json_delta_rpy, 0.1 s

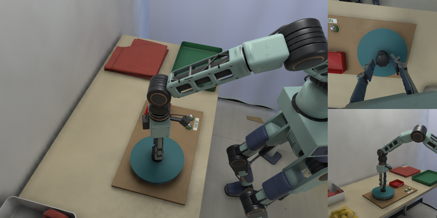R 599 76 124, -1 0 -100, -2 100 0, 53. Base. Camera 664 577 900, -10 -65 -75, -99 10 5

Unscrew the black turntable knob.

{}
